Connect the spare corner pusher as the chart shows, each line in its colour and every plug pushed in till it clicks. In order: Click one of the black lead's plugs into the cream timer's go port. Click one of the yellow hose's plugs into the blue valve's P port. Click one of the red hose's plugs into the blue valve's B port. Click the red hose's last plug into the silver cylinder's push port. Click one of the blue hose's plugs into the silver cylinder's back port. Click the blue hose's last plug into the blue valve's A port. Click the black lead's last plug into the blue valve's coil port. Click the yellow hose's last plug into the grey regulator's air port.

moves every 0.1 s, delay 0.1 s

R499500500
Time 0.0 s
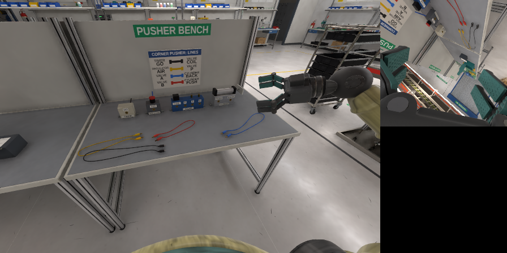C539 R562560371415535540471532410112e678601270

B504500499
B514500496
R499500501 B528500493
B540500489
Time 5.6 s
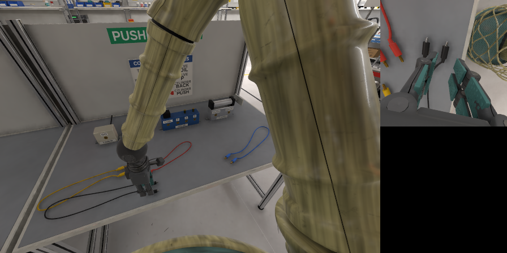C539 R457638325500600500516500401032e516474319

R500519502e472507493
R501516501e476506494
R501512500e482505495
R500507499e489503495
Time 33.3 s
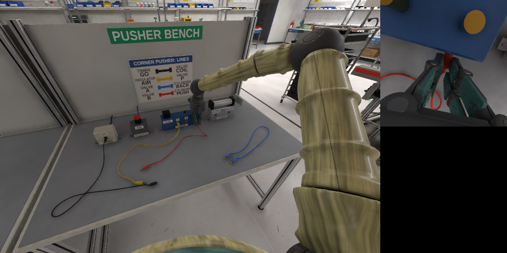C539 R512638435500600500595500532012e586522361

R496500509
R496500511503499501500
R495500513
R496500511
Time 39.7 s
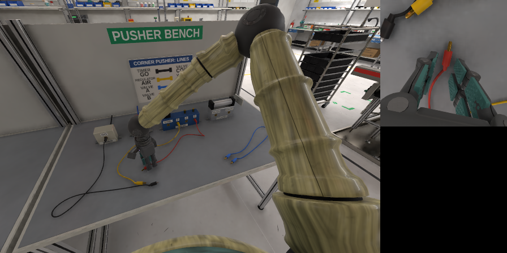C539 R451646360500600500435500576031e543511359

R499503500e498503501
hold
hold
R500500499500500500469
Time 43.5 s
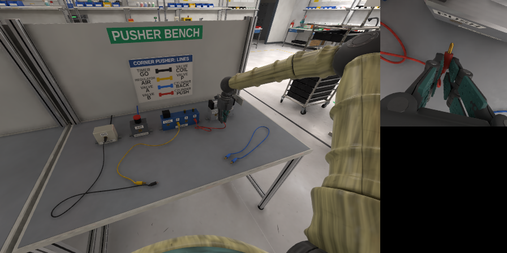C539 R553638440500600499595501532012e611522349

R498502504
R498500500
hold
hold
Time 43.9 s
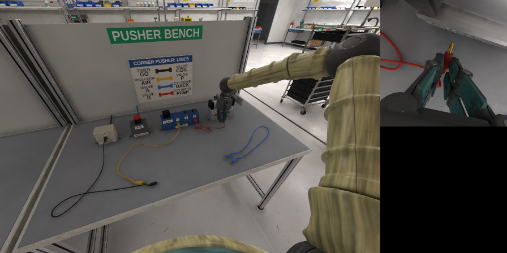C539 R552639442500600500595500532012e609524352

R495499502
R491498504
R492498505
R497499505
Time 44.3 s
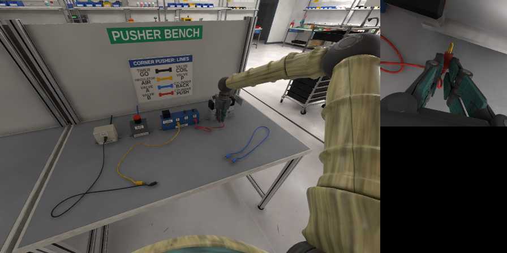C539 R550639444500600500595500532012e607524353

R499499505
R498499505
R497499506
R496499506501500500500
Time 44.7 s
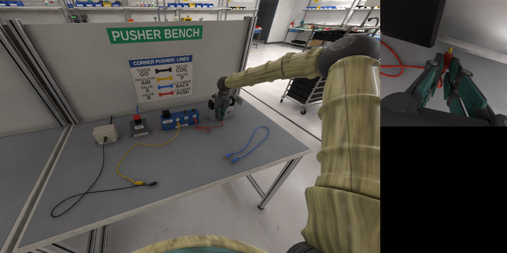C539 R549639446500600500595500532012e605525354

R498499504
hold
hold
R498499504
R497499507e499505503
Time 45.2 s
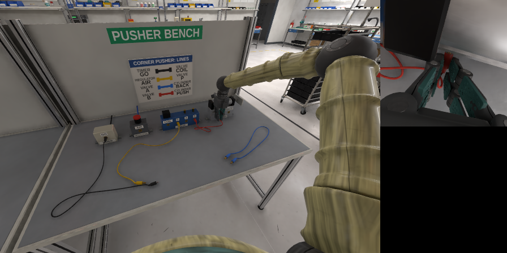C539 R549639447500600500595500532012e604525355

R496499509
R496499509502500501500
R496499511503500501500
R495499512
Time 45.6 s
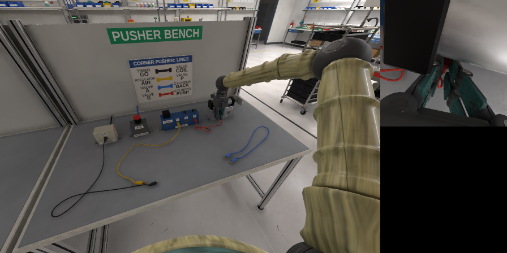C539 R548639449500600500595500532012e603527357

R496499510503500501500
hold
hold
R497499505502500500500
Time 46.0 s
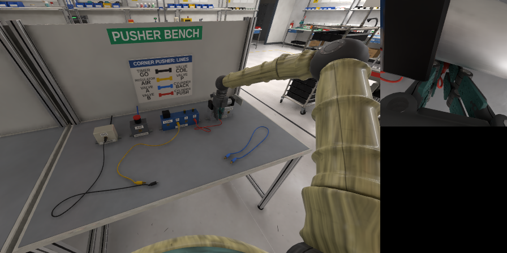C539 R548639450500600500595500532012e602528358

R499499501501500500500
R499499499
R500499498
R501499497
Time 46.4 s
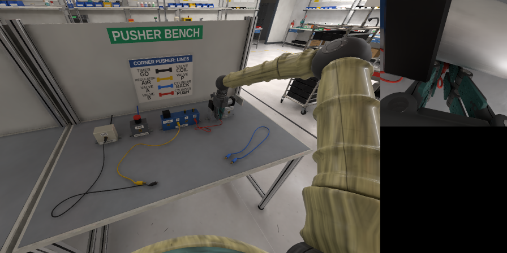C539 R548638449500600500595500532012e603527356

hold
R500499498500500500500
hold
R500499499 B500500500
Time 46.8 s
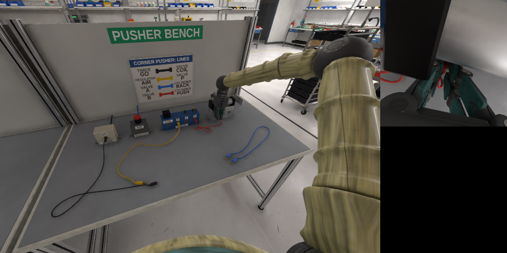C539 R548639449500600501595500532012e603526356

R500499499
hold
hold
R500499499500500500519
hold
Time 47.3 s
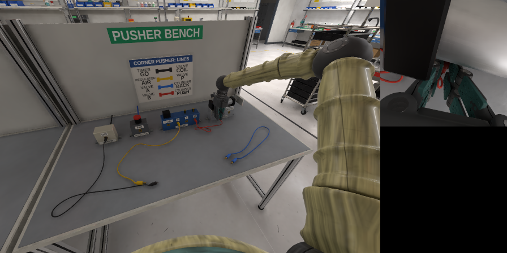C539 R548639449500600500595500532012e603526356

hold
hold
hold
hold
hold
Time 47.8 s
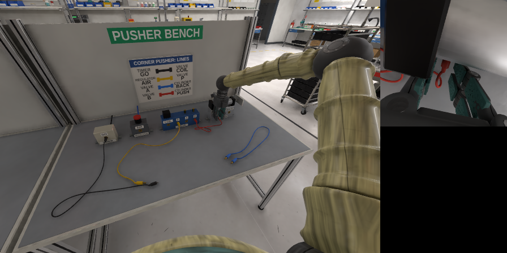C539 R549638449500600500595500532031e603526356

hold
R499499499
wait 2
R502486490501499500500
R504473479503497500500
R505471471512488498500e529471468
R504478468521479497500e535469460
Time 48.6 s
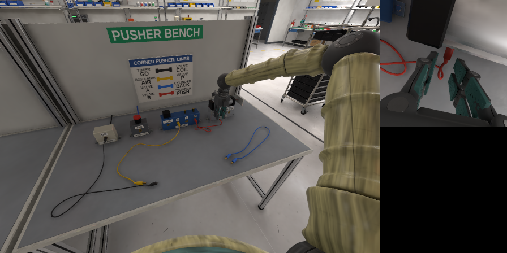C539 R550633444499600503594500534031e607521351

R503485468524474495500e531470459
R502489467522472492500e523473463
R502492464515470489500e519480469
R503493460507468486500e518486473
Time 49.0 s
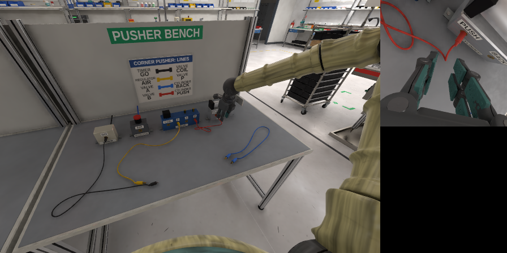C539 R551626431500594535575477562031e620508334

R504496458502467484500e516490476
R504499458499466484500e513491479
R503501458498466484500e512491480
R503503457497467484500e510492482
